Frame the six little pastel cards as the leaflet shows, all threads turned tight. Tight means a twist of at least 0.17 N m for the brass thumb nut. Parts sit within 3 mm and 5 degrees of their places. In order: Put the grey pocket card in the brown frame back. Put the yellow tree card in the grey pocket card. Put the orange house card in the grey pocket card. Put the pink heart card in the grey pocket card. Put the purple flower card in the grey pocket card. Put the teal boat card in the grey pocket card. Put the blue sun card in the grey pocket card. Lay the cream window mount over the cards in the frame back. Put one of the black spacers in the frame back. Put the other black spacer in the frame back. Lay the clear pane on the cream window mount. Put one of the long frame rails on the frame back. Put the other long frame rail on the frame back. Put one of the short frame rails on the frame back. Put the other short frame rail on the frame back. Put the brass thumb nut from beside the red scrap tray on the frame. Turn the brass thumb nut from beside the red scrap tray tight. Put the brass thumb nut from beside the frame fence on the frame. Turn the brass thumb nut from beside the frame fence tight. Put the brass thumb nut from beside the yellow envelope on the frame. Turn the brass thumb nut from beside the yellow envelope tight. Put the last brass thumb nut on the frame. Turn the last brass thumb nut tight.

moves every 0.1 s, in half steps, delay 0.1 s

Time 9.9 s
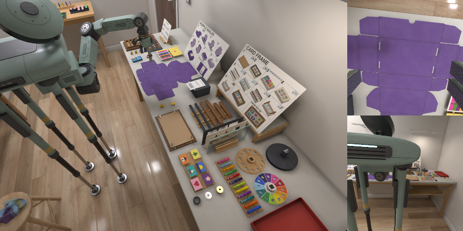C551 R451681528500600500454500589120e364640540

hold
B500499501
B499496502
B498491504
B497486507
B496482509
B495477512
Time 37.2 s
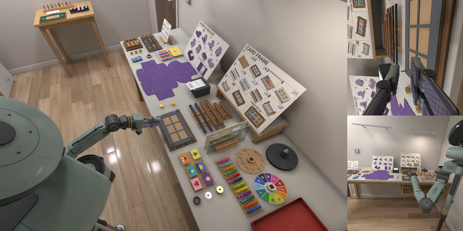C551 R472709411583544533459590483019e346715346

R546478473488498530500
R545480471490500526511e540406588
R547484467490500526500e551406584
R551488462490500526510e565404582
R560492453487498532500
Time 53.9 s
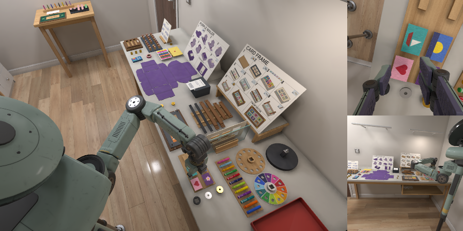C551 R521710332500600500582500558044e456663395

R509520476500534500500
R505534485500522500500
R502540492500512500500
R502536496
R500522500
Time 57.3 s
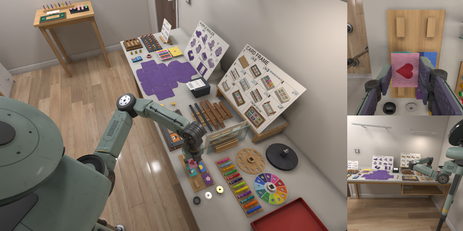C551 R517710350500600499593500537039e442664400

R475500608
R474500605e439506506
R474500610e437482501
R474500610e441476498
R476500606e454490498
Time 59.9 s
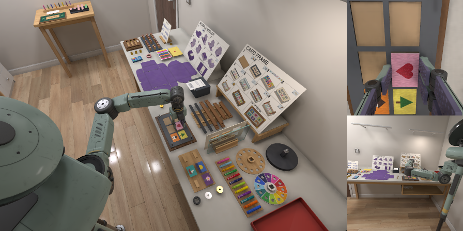C551 R502724414500600500593500537039e413673403

R500500500500500500504
hold
hold
hold
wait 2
R500482500e496484498
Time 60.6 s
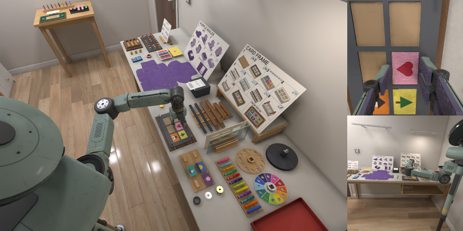C551 R502724414500600500593500537044e413673403

R500460500
R503442493
R509436482
R519454456
R530478428e525480499
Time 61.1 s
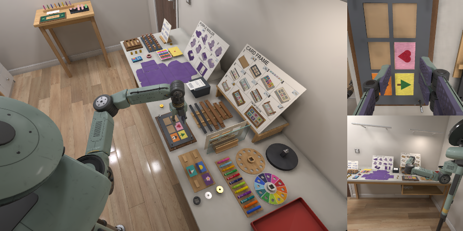C551 R503712411501600500593499537044e414667402

R540496408e536484499
R542500398e545488499
R543500396e552492498
R543498396e557492496
R543498396e561488494
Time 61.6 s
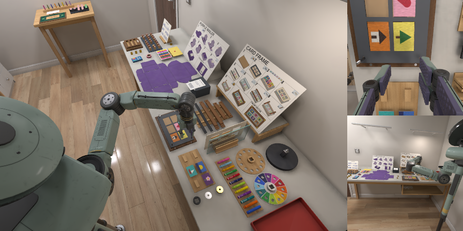C551 R514710386500600500593500537044e424663402

R545500397
R543500396
R544500395
R544500395e580486476
R544500395e584482469
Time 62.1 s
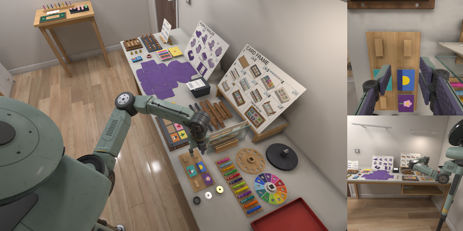C551 R526710358500600500593500537044e443661399

R544500399
R542502403
R531518426500500500500
R521534452
R510544478e519516493
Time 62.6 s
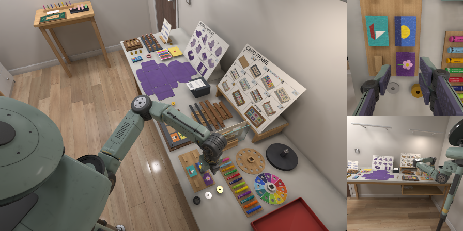C551 R536713335500600500593500537044e463658390

R503538493e504514502
R500522500e498510504
R500508500e496502503
Re497500501
hold
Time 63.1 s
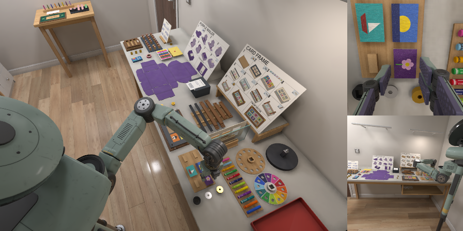C551 R537719333500600500593500537044e466661390

R500502500
R500514500
R500526500
R500530500
R500526500
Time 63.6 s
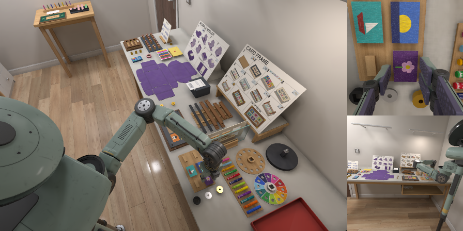C551 R536723333500600500593500537044e466663390

hold
R500506500
hold
R500500500
R500498500500500500492
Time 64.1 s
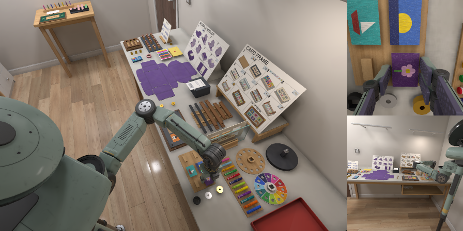C551 R537726333500600500593500537044e466665390

hold
hold
hold
R500482500
R499462502
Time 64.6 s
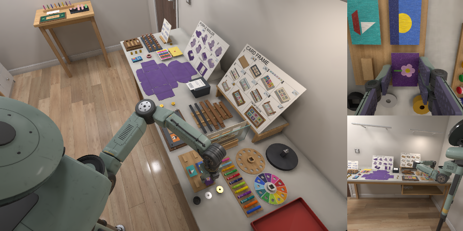C551 R536725333500600500593500537040e466665390

R498440504e495466496
R493430510e487460498
R481446531e468472511
R468472553
R455490576
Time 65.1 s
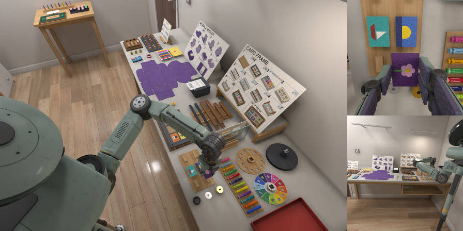C551 R534711337500600500593500537040e463658391

R446498590
R444500593e409508532
R444500593e410506526
R445500596e410508521
R446502594e414514517
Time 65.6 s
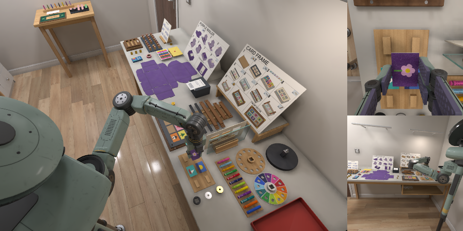C551 R519710361500600500593500537040e440660399

R444502593e417514511
R444500593e420510506
R444500595e421510502
R444500593e428508499
R444500595
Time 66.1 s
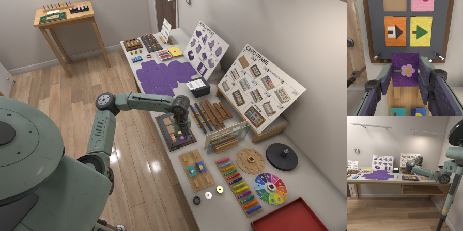C551 R505711386500600499593500537040e418664402

R444502593
R450506587
R458514573e461510494
R472534549e473512496
R487552523
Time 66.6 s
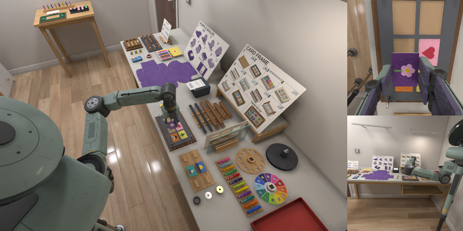C551 R492713408500600499593500537040e404667401

R497552507
R500540500
R501522498
hold
hold
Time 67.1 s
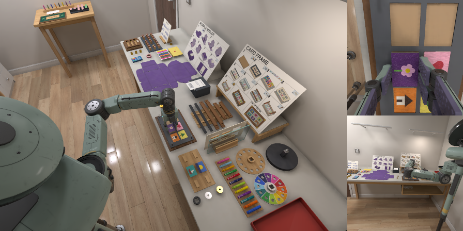C551 R491723410500600500593500537040e401673401

hold
R500504500
R500508500
hold
hold
hold
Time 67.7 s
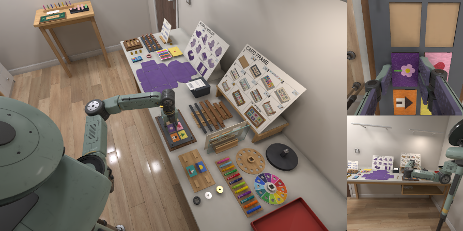C551 R491724410500600500593500537040e401674401

hold
R501500498502500501500
hold
hold
hold
R500500500500500500510
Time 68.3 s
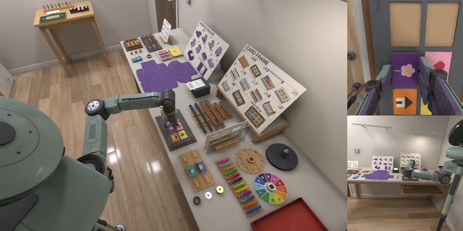C551 R491724409500600501593500537040e401673401

R500500500500500500504
hold
hold
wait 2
R500482500
R500462500
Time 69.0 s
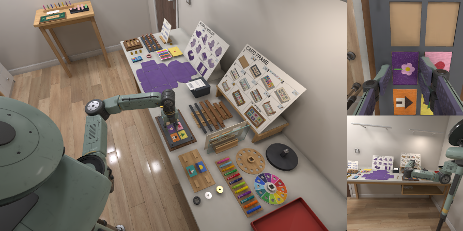C551 R491724409500600501593500537044e401673401

R503444495500496500500e505466498
R504440487500492500500e510462498
R510454474500482500500e512470499
R518476458500470500507e515480501
R525492439500456500500e523486502
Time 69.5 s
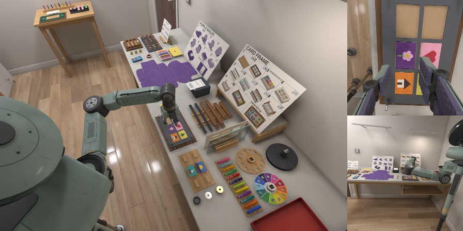C551 R492711406500600501590500543044e403666400

R532498424500448500500e530484503
R535500413498440499500e537478502
R539500404498436499505e547470500
R540502402498432499500e552468498
R540500402498432499500
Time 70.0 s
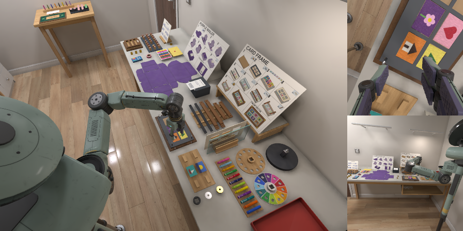C551 R500710386500600501559500580054e412660401

R539500404498432499500
R540500402498432499505
R539500404498432499500e570462484
R537500409499436497500e569464482
R532500420499444497500e565496489
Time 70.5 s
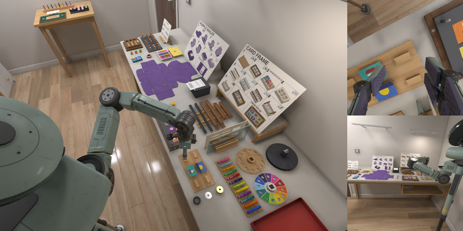C551 R511711360500600500502500600061e429651399

R527504433498454499500e561512494
R520520454498468499500
R512534470498478499500
R505542485498488499500
R502536496
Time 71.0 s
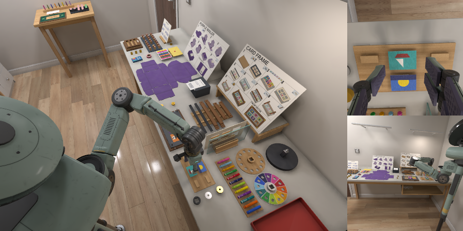C551 R517714344500600500465500594061e443651396

R500522500500500500500
hold
R500500500
hold
R500502500
R502514501
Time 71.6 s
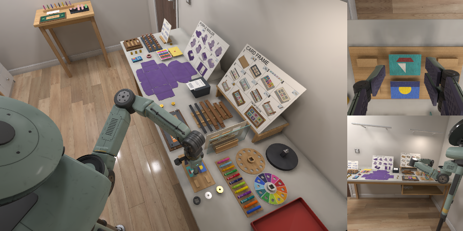C551 R518719344500600500464500593061e444654397

R501528503500498500500
R499532502
R500526500
R501516498
hold
